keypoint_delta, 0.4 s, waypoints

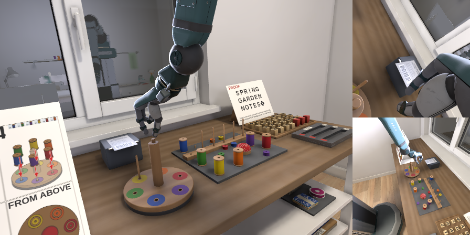R -90 183 556, -5 98 17, -84 -13 53, 7, tips 15 31 124, 15 62 126, 7 44 74. Base. Camera 323, -2 26 97, 100 9 0

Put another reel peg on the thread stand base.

R614530572511494531522493530t500500500i499500500m500500500 B500500500
